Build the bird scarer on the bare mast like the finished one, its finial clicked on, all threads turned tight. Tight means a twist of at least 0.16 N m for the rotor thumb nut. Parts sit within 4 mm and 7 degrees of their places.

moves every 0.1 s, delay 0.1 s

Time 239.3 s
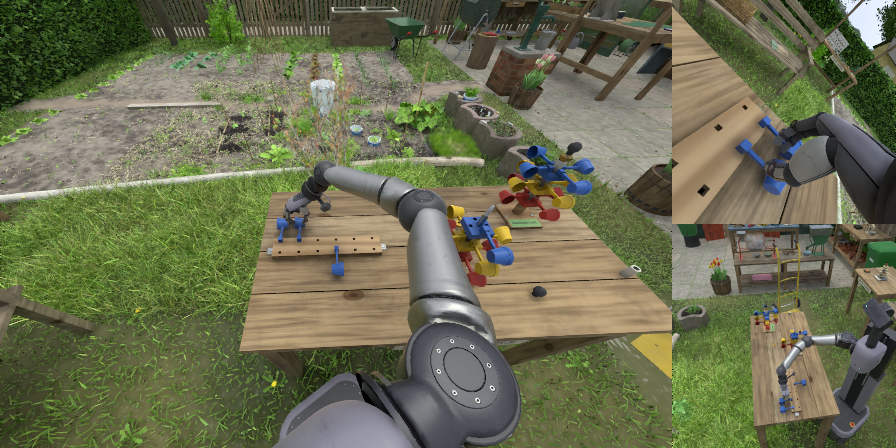C550 R465638368500600491400500497022t512522604i520557606m505556605r492534555e538579323 E467550

R499524498t500502500i500498500
R499523498t500503500i499499500
R500520498t501507498i499496499m500497498r500500498
Rt500499500i500499500m500499500r499500500
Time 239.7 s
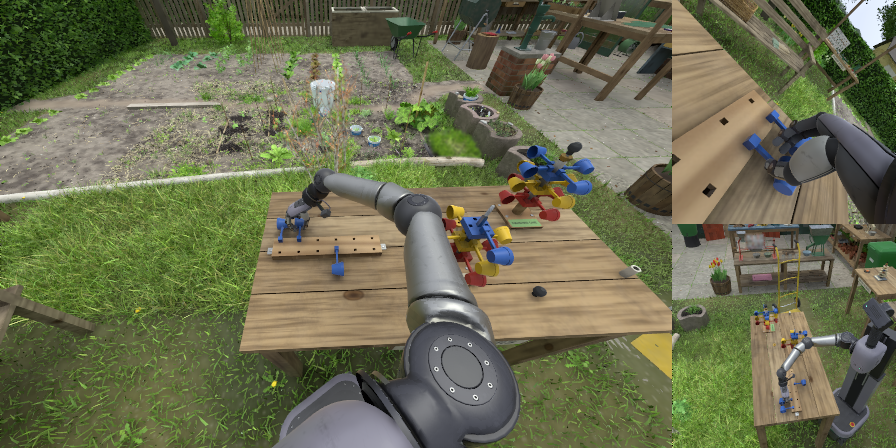C550 R465645367501600491400500497016t513525604i520554605m505554605r492534555e536582322 E467550

R500506499t500504499i500497499m500497499r500500499
Rt500498501i500501501m500501501r500500501
Rt500504500i500499500m500499500r500500499
Rt500501501i500498501m500497501r500500501
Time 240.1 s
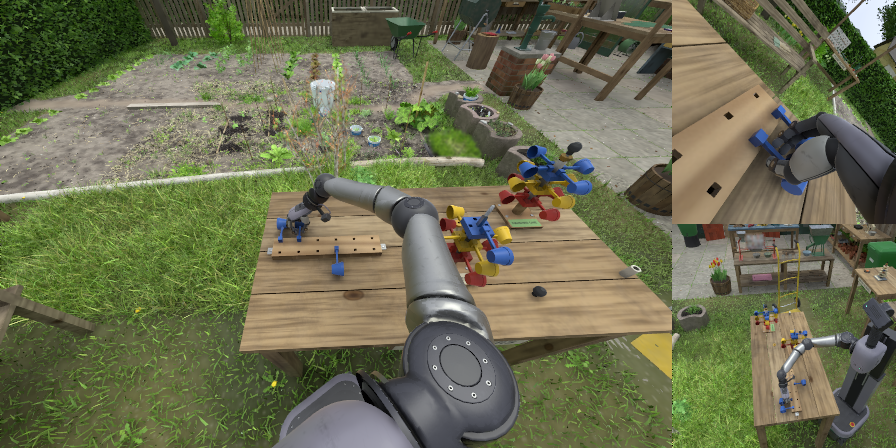C550 R465648367500600491400500497012t513528603i520552605m505552604r492534555e536582322 E467550

Ri500496500
Rt500502501i500496500m500496501
Rt500503501i500495500m500495500
Rt500504500i500495500m500495500
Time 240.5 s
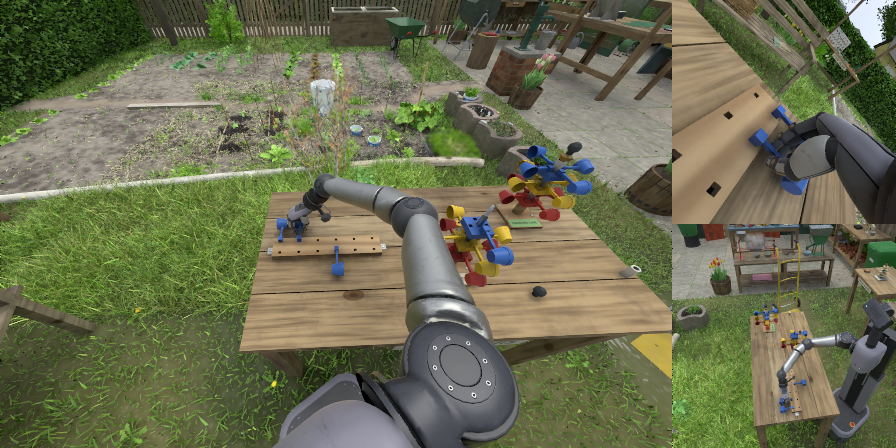C550 R465648367500600491400500497006t513530604i520549605m505549605r492534556e536582322 E467550

Rt500505500i500495500m500494500
Rt500504498i500498499m500498499
Rt501510496i499497498m499497497r500500498
Rt501515494i498494497m499494496
